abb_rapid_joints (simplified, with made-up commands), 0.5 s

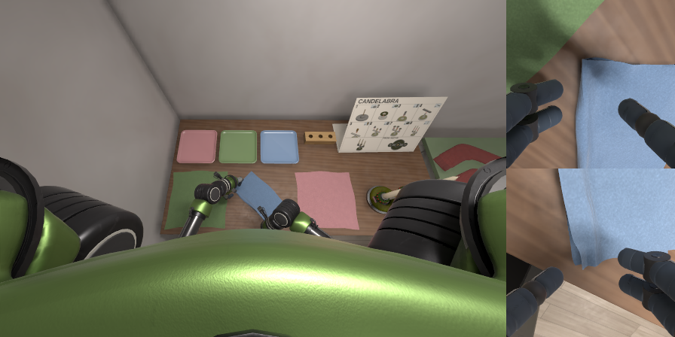R joints -50 -37 120 30 -78 95, 155 -85 68, 12 -12 -99, 62 -77 16, 43, tips 0 -31 146, 12 30 147, -12 30 147. L joints -19 -31 112 32 -41 136, 320 90 63, 11 -11 -99, 69 -71 16, 44, tips 0 31 145, 12 -30 147, -12 -30 146. Torso joints 718. Base. Head 0 69. Camera 86 -1 938, 36 0 -93, 0 -100 0
T_ROB_R: MoveAbsJ [-49.5,-36.5,120.1,30.5,-78.4,95.2], v10, fine, tool0;
T_ROB_R: g_MoveTo 43.3;
T_ROB_R: Set_thumb [0.0,-30.6,145.7];
T_ROB_R: Set_index [11.5,29.7,146.5];
T_ROB_R: Set_middle [-11.5,29.9,146.7];
T_ROB_L: MoveAbsJ [-18.5,-30.5,112.4,32.1,-40.8,135.7], v10, fine, tool0;
T_ROB_L: g_MoveTo 43.7;
T_ROB_L: Set_thumb [0.0,30.9,145.4];
T_ROB_L: Set_index [11.5,-29.8,146.6];
T_ROB_L: Set_middle [-11.5,-29.9,146.3];
Set_torso [717.8];
Set_base [0.0,0.0,0.0];
Set_head [-0.1,68.7];

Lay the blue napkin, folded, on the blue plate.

T_ROB_R: MoveAbsJ [-23.0,-37.4,122.1,35.4,-82.9,88.8], v300, fine, tool0;
T_ROB_R: g_MoveTo 43.6;
T_ROB_R: Set_thumb [0.0,-30.7,145.6];
T_ROB_R: Set_index [11.5,30.2,146.4];
T_ROB_R: Set_middle [-11.5,30.0,146.6];
T_ROB_L: MoveAbsJ [-21.2,-29.1,115.7,33.8,-54.8,126.4], v60, fine, tool0;
T_ROB_L: g_MoveTo 43.8;
T_ROB_L: Set_thumb [0.0,31.0,145.4];
T_ROB_L: Set_index [11.5,-30.0,146.5];
T_ROB_L: Set_middle [-11.5,-30.0,146.3];
Set_base [-0.1,-0.1,0.0];
